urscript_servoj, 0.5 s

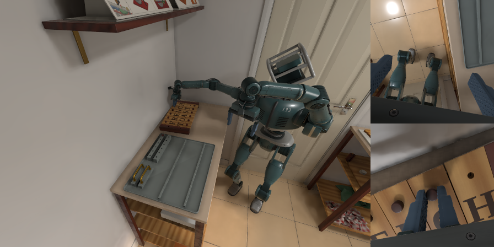R joints 108 105 -104 63 -102 81 -150, 218 -787 65, 6 -19 -98, -95 -33 0, 16. L joints 138 -9 -127 46 -28 99 -136, 479 -33 359, 0 0 -100, 0 -100 0, 110. Torso joints 361. Base. Camera 1099 212 854, -57 -56 -60, -70 72 -1
servoj([1.8885, 1.8303, -1.8099, 1.0961, -1.7756, 1.4182, -2.6229]) # right
rq_move(218) # right
servoj([2.4131, -0.1634, -2.2122, 0.8076, -0.4848, 1.7216, -2.3764]) # left
rq_move(0) # left
set_torso([0.361])
set_base([0.000, 0.000, 0.0000])

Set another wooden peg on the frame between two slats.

servoj([1.8860, 1.8341, -1.8156, 1.1027, -1.7733, 1.4111, -2.6185]) # right
rq_move(182) # right
servoj([2.4147, -0.1614, -2.2119, 0.8099, -0.4846, 1.7212, -2.3765]) # left
set_base([0.000, 0.000, 0.0001])
